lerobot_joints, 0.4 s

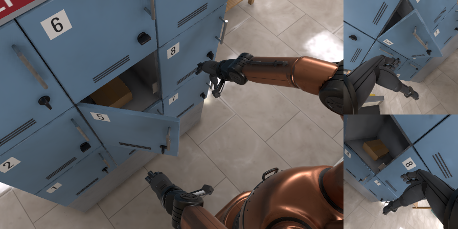R joints -44 48 -42 101 7 8 9, 571 -61 1167, 0 0 -100, 100 0 0, 81, tips 13 -10 103, 18 89 104, 3 90 105, -11 90 102. L joints 26 4 4 139 20 -5 -50, 380 291 1175, 0 0 -100, -100 0 0, 81, tips 13 10 103, 18 -89 104, 3 -89 105, -11 -90 102. Torso joints 313. Camera 237 374 2059, 32 -26 -91, -64 -77 -1
{"right_j1.pos": -44.1, "right_j2.pos": 47.7, "right_j3.pos": -41.5, "right_j4.pos": 101.1, "right_j5.pos": 6.6, "right_j6.pos": 8.0, "right_j7.pos": 8.6, "right_grip.pos": 100, "right_thumb_x.pos": 12.5, "right_thumb_y.pos": -10.3, "right_thumb_z.pos": 103.3, "right_index_x.pos": 17.8, "right_index_y.pos": 89.0, "right_index_z.pos": 104.3, "right_middle_x.pos": 3.3, "right_middle_y.pos": 89.6, "right_middle_z.pos": 105.3, "right_ring_x.pos": -10.6, "right_ring_y.pos": 89.9, "right_ring_z.pos": 102.2, "left_j1.pos": 26.1, "left_j2.pos": 3.6, "left_j3.pos": 3.7, "left_j4.pos": 139.3, "left_j5.pos": 20.0, "left_j6.pos": -4.5, "left_j7.pos": -49.8, "left_grip.pos": 100, "left_thumb_x.pos": 12.6, "left_thumb_y.pos": 10.3, "left_thumb_z.pos": 103.3, "left_index_x.pos": 17.8, "left_index_y.pos": -89.0, "left_index_z.pos": 104.3, "left_middle_x.pos": 3.4, "left_middle_y.pos": -89.5, "left_middle_z.pos": 105.3, "left_ring_x.pos": -10.6, "left_ring_y.pos": -90.1, "left_ring_z.pos": 102.1, "t1.pos": 312.5}

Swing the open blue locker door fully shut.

{"right_j1.pos": -44.3, "right_j2.pos": 47.5, "right_j3.pos": -41.8, "right_j4.pos": 100.9, "right_j5.pos": 6.4, "right_j6.pos": 8.4, "right_j7.pos": 8.8, "right_grip.pos": 100, "right_thumb_x.pos": 12.5, "right_thumb_y.pos": -10.3, "right_thumb_z.pos": 103.3, "right_index_x.pos": 17.8, "right_index_y.pos": 89.0, "right_index_z.pos": 104.3, "right_middle_x.pos": 3.3, "right_middle_y.pos": 89.6, "right_middle_z.pos": 105.3, "right_ring_x.pos": -10.6, "right_ring_y.pos": 89.9, "right_ring_z.pos": 102.2, "left_j1.pos": 22.7, "left_j2.pos": 3.0, "left_j3.pos": 0.3, "left_j4.pos": 139.3, "left_j5.pos": 20.4, "left_j6.pos": -3.9, "left_j7.pos": -50.0, "left_grip.pos": 100, "left_thumb_x.pos": 12.6, "left_thumb_y.pos": 10.3, "left_thumb_z.pos": 103.3, "left_index_x.pos": 17.8, "left_index_y.pos": -89.0, "left_index_z.pos": 104.3, "left_middle_x.pos": 3.4, "left_middle_y.pos": -89.5, "left_middle_z.pos": 105.3, "left_ring_x.pos": -10.6, "left_ring_y.pos": -90.1, "left_ring_z.pos": 102.1, "t1.pos": 270.9}
